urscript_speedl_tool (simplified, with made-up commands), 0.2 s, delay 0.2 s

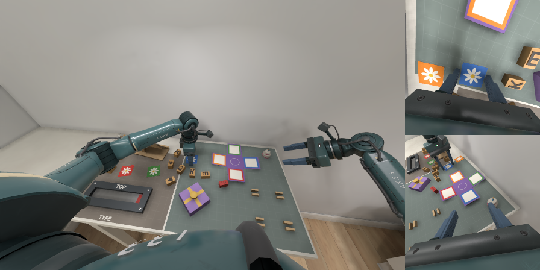R 337 410 357, -70 62 36, 45 0 89, 70. L -51 501 419, 1 100 0, -4 0 -100, 58. Base. Camera 1333, 0 65 76, 100 0 0

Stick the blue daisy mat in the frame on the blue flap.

right: speedl(in_tool([0.000, 0.000, 0.000, 0.00, 0.00, 0.00]), a=5)
right: rq_move(93)
left: speedl(in_tool([0.000, 0.000, 0.000, 0.00, 0.00, 0.00]), a=5)
left: rq_move(128)
set_base([0.000, 0.000, 0.00])
